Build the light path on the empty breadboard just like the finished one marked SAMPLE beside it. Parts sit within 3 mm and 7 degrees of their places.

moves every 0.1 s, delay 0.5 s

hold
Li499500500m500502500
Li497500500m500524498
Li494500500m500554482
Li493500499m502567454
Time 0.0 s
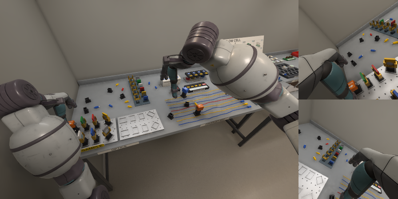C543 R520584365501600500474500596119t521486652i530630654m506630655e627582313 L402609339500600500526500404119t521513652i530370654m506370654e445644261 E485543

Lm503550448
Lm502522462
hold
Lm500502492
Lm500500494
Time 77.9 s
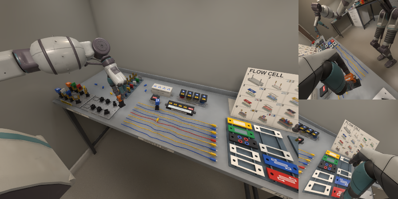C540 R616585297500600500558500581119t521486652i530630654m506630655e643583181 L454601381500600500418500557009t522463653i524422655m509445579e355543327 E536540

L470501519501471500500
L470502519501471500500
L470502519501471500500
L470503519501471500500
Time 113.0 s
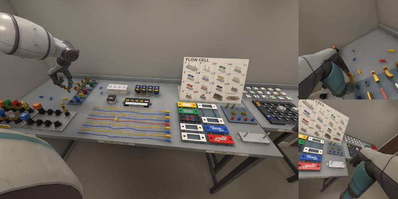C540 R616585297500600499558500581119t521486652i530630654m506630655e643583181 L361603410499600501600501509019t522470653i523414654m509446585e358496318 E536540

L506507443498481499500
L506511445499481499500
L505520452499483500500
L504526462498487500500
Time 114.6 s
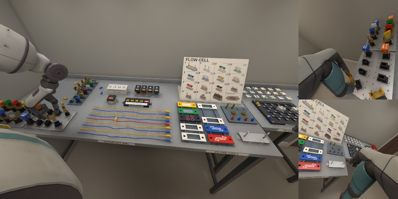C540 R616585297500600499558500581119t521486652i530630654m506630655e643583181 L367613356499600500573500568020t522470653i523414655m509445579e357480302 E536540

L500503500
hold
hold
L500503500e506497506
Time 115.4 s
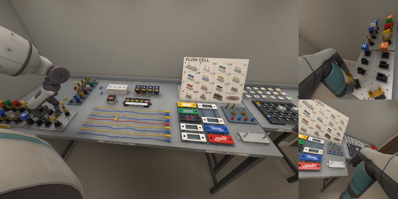C540 R616585297500600499558500581119t521486652i530630654m506630655e643583181 L367615356497600501574501568020t522470653i523414655m509445579e357481303 E536540

L500505500e509497508
hold
L500502500500500500500
hold
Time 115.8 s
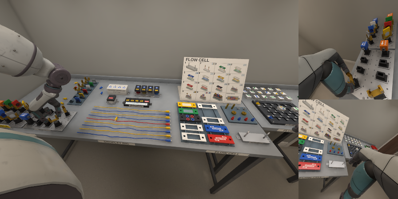C540 R616585297500600499558500581119t521486652i530630654m506630655e643583181 L367618356497600501574501568020t522470653i523414655m509445579e360480307 E536540

hold
Lt500494499i501507499m500499499
Lt500498500i500502500m500500499
Lt500501500i500499500m500501500
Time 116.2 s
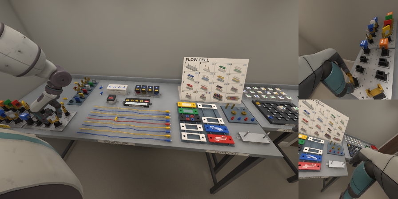C540 R616585297500600499558500581119t521486652i530630654m506630655e643583181 L367620356497600501574501567020t522470653i523414655m509445579e364478311 E536540

Lm500501501
Lt500501500i500499500
Lt500501500i500499500
Lt500502500i499497500
Lt501503500i500498500
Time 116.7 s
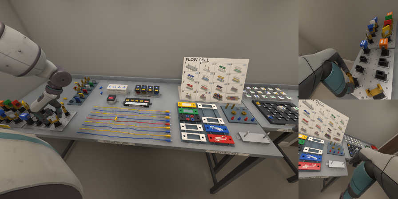C540 R616585297500600499558500581119t521486652i530630654m506630655e643583181 L367620356497600501574502567020t522470653i522414655m509444579e364478311 E536540

Lt500502500
Lm500500505
L500499500t500501500i500499500m500500507
L500493500t500502500i500498500m500500507
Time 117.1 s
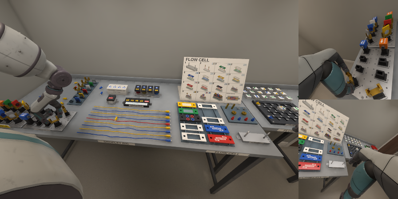C540 R616585297500600499558500581119t521486652i530630654m506630655e643583181 L367620356497600501574501567022t521472653i522412655m509445580e364478311 E536540

L500486501500501500500t500501500m500500507
L499481510500503500500t500502500i500498499m500500506
L498481521500506500500
L496487537499511500500m500500503
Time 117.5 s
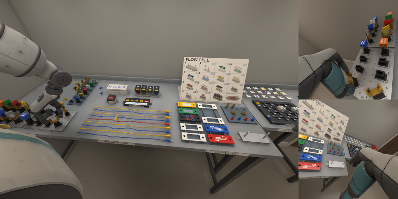C540 R616585297500600499558500581119t521486652i530630654m506630655e643583181 L367620356497600501574501567025t522474653i522410655m509446582e364478311 E536540

L496493551500514500500
L495497557500516499500
L495498558500516499500
L495499556500516500500
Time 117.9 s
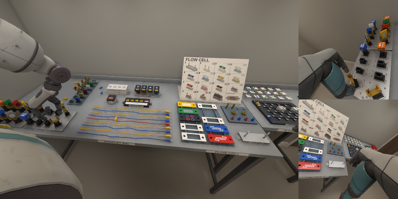C540 R616585297500600499558500581119t521486652i530630654m506630655e643583181 L367614359497600501576501565028t522475653i522408654m509446591e365475309 E536540

L496500556501516500500
L496501557501517500500
L495501557501517500500
L495502557501517500500e502524518
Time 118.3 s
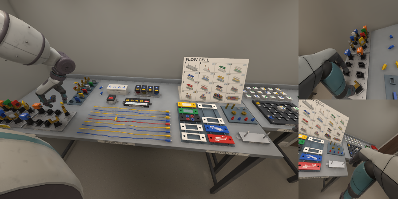C540 R616585297500600499558500581119t521486652i530630654m506630655e643583181 L365611379498600500588501548029t522476653i522407654m509446593e365479313 E536540

L495503557501516500500e504525519
L495505554501515500500e503528518
L496507548502514500500e503526516
L497510533502510500500
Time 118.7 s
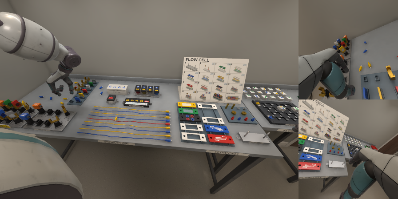C540 R616585297500600499558500581119t521486652i530630654m506630655e643583181 L364611403499600499596501526029t522476653i522407654m509446593e365489321 E536540

L498510518502506500500
L499507507
L500502502
hold
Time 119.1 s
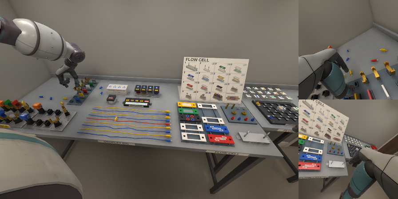C540 R616585297500600499558500581119t521486652i530630654m506630655e643583181 L362612426499600499600501504029t522476653i522407654m509446593e366501329 E536540

hold
L500505500
L500509500
L500514500
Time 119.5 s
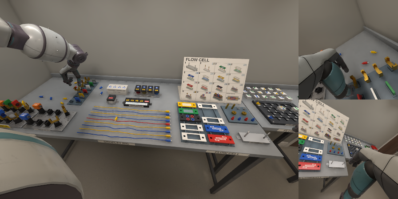C540 R616585297500600499558500581119t521486652i530630654m506630655e643583181 L361615434499600500600501497029t522476653i522407654m509446593e367507333 E536540

L500515501t500498500
L499513500t500495500i500503500
L499509500
Lt500496500
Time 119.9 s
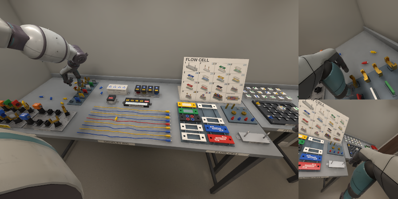C540 R616585297500600499558500581119t521486652i530630654m506630655e643583181 L361616434499600501600501497029t522476653i522407654m509446593e367507333 E536540

Lt500497500i500503500
L500500500t500502500
Li500502501
Li500503501
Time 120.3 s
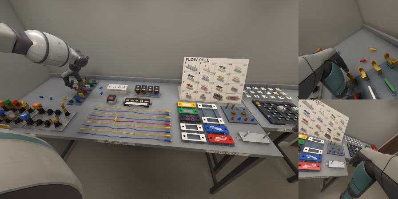C540 R616585297500600499558500581119t521486652i530630654m506630655e643583181 L361622433499600500600501497026t522473653i522409654m509446593e367511334 E536540

hold
Li501506500
Li501506500
Li501503500
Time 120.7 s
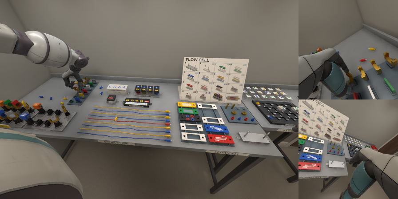C540 R616585297500600499558500581119t521486652i530630654m506630655e643583181 L361622434499600501600501497023t522472653i522412654m509446593e367512334 E536540

Lt500496500i500503499m500500499
Lt500492499i500506498m500500496
L501499500t501489499i501509498
L500494500m500500496
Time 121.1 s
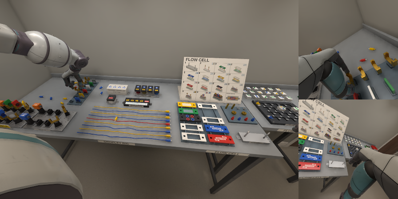C540 R616585297500600499558500581119t521486652i530630654m506630655e643583181 L361623434499600501600501497023t522474653i523415655m509446593e367512334 E536540

L500488499t500490498i501510498m500500496
L500480495500505500500m500500496e497481490
L500476489500510500500m500500496e496469483
L498478479500517500500e496457476
L497484470499524500500t501490499m500500496e495453469
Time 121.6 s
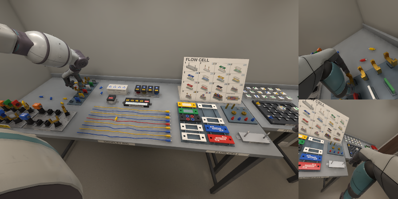C540 R616585297500600499558500581119t521486652i530630654m506630655e643583181 L361622434499600501600501497021t522473653i523417655m509446590e367512334 E536540

L496489466499527500500e494455465
L495494465500528500500m500500496e495460465
L495497465500528500500
L495498465499528499500t501490498m500499498
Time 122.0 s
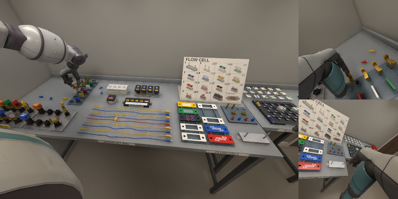C540 R616585297500600499558500581119t521486652i530630654m506630655e643583181 L361617432499600501600501492021t521472653i523417655m509445586e366504330 E536540

L496499466499528499500
L496499466500529499500
L496500465500529500500
L495499465500528500500
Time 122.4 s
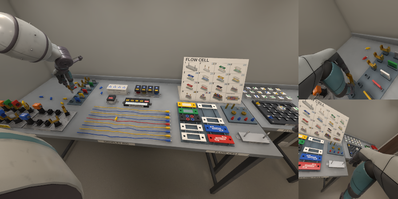C540 R616585297500600500558500581119t521486652i530630654m506630655e643583181 L359611418499600501589502454021t521472653i523417655m509445581e364486317 E536540

L496500466499528499500
L496500466499528499500
L496501468500527499500
L496502472500524499500
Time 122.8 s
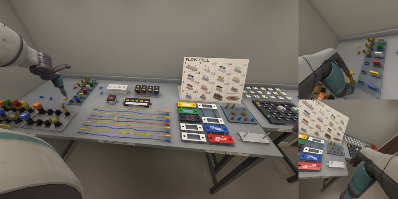C540 R616585297500600499558500581119t521486652i530630654m506630655e643583181 L358610403499600500562501421021t521472653i523417655m509445579e361475302 E536540

L496504480500517499500
L497505490499510500500
L499504497499505500500
hold
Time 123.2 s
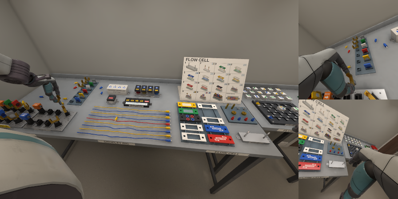C540 R616585297500600500558500581119t521486652i530630654m506630655e643583181 L356610388499600500524500403021t521472653i523417655m509445579e356471288 E536540

hold
hold
hold
hold
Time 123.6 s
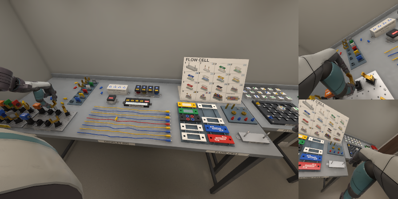C540 R616585297500600500558500581119t521486652i530630654m506630655e643583181 L355612379499600501498501400021t521472653i523417655m509445579e352473279 E536540

hold
L500499501
hold
hold
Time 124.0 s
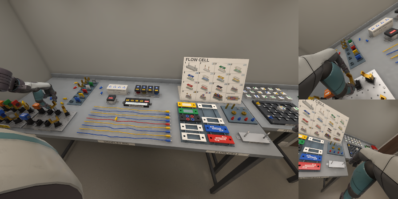C540 R616585297500600499558500581119t521486652i530630654m506630655e643583181 L354613379499600500496500400021t521472653i523417655m509445579e352472280 E536540

L500500500
hold
L500501500
L500502500499500500500
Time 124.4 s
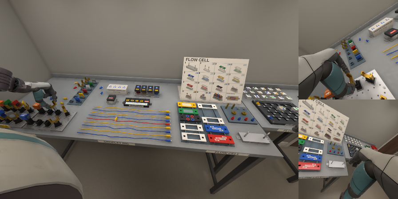C540 R616585297500600499558500581119t521486652i530630654m506630655e643583181 L354612379499600500497500400021t521472653i523417655m509445579e352472280 E536540

L499503500
L500504500
L500505500
L500504500
L499503500
hold
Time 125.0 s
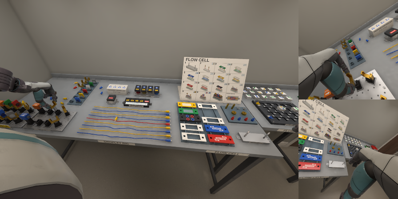C540 R616585297500600499558500581119t521486652i530630654m506630655e643583181 L354613379499600500497499400021t521472653i523417655m509445579e352472281 E536540

hold
hold
hold
hold
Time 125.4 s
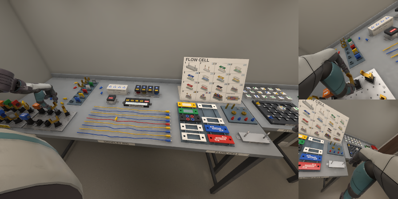C540 R616585297500600499558500581119t521486652i530630654m506630655e643583181 L354615379499600499497499400021t521472653i523417655m509445579e352474281 E536540

L501500500
hold
hold
hold
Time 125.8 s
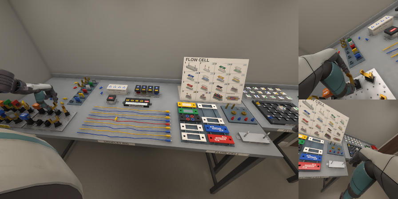C540 R616585297500600499558500581119t521486652i530630654m506630655e643583181 L354615379499600499497499400021t521472653i523417655m509445579e351474281 E536540

L500504499
L500507499
L500510500
L500511500
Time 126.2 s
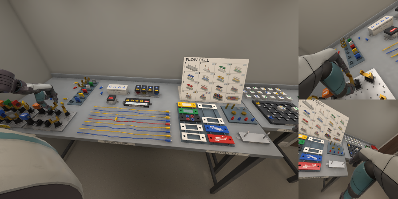C540 R616585297500600499558500581119t521486652i530630654m506630655e643583181 L354615379499600499497499400021t521472653i523417655m509445579e351474281 E536540

L500509500
L500505500
hold
hold
L500502500t501495499i501505499
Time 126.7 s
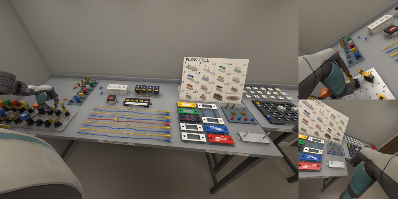C540 R616585297500600499558500581119t521486652i530630654m506630655e643583181 L354618379499600499496499400021t521472653i523417655m509445579e349477281 E536540

Lt500501500i500501500
Li500499500
hold
Lt500501500i500499500
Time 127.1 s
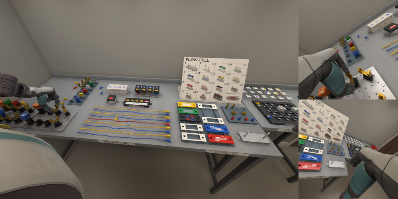C540 R616585297500600499558500581119t521486652i530630654m506630655e643583181 L354620379499600499497499400021t521472653i523417655m509445579e348479281 E536540

Li500499500
Lt500504500i499496500
hold
Lt500502500i499496500m500501503
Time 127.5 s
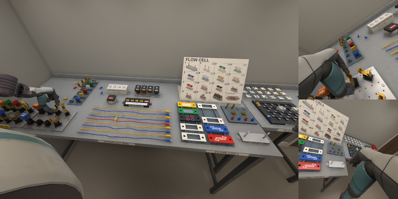C540 R616585297500600499558500581119t521486652i530630654m506630655e643583181 L354620379499600499497499400023t521474653i523416655m509445579e348479281 E536540

Lt500499500m500501507
L500496500t500499500i500497500m500502509
L500490500m499501509
L501486504500497499500t500501500i500498499m499500507
